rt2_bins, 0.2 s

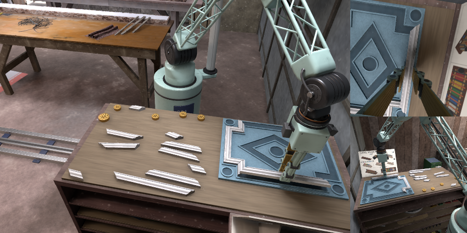R 839 144 77, -1 -1 -100, 90 -44 0, 24. Base. Camera 1277 -378 786, -74 21 -64, 26 96 1

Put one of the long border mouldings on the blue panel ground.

0 128 128 127 128 128 128 233 128 128 128
